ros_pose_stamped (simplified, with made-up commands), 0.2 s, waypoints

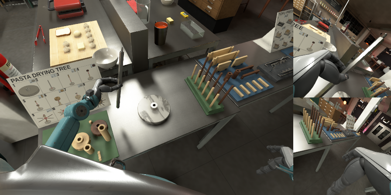R 329 -378 194, 8 15 -99, 87 -50 0, 96, tips 15 -12 123, 21 106 124, 4 106 125. L 479 262 268, 64 -73 -26, -73 -67 9, 11, tips 14 -34 124, 20 -59 125, 4 -59 125. Base. Camera 89 20 768, 56 16 -81, 27 -96 0
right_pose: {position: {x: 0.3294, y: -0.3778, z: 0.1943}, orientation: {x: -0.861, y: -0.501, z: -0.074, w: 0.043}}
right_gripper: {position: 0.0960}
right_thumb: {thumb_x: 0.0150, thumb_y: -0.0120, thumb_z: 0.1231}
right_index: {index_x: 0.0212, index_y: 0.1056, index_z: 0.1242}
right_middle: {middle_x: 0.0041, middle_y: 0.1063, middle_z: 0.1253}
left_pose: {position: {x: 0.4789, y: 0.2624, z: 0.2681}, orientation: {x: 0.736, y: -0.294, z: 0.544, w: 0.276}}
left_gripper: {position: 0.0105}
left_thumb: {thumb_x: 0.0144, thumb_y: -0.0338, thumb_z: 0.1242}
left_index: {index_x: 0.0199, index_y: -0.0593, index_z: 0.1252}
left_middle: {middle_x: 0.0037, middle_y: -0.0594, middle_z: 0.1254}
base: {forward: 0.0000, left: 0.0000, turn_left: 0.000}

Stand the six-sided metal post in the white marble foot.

right_pose: {position: {x: 0.3292, y: -0.3779, z: 0.1943}, orientation: {x: -0.861, y: -0.501, z: -0.075, w: 0.044}}
left_pose: {position: {x: 0.5070, y: 0.2155, z: 0.2664}, orientation: {x: 0.702, y: -0.288, z: 0.585, w: 0.288}}
left_gripper: {position: 0.0000}
left_thumb: {thumb_x: 0.0159, thumb_y: -0.0558, thumb_z: 0.1162}
left_index: {index_x: 0.0198, index_y: -0.0454, index_z: 0.1200}
left_middle: {middle_x: 0.0040, middle_y: -0.0517, middle_z: 0.1223}
base: {forward: 0.0000, left: -0.0001, turn_left: 0.000}
